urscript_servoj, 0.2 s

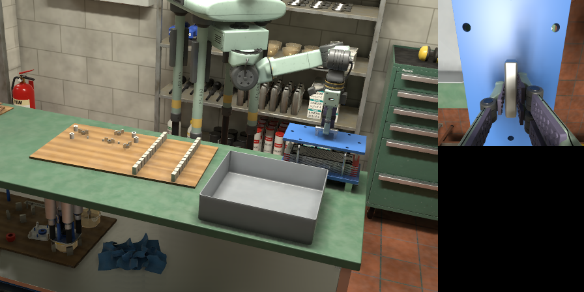R joints -67 106 75 106 70 100 91, 675 93 195, 0 0 -100, -73 68 0, 15. Torso joints 603. Base. Camera 1988 -1041 870, -80 43 -42, 45 89 7
servoj([-1.1762, 1.8492, 1.3063, 1.8435, 1.2287, 1.7378, 1.5883])
rq_move(222)
set_torso([0.603])
set_base([0.000, 0.000, 0.0000])

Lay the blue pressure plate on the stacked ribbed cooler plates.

servoj([-1.1738, 1.8446, 1.3072, 1.8349, 1.2221, 1.7418, 1.5930])
rq_move(255)
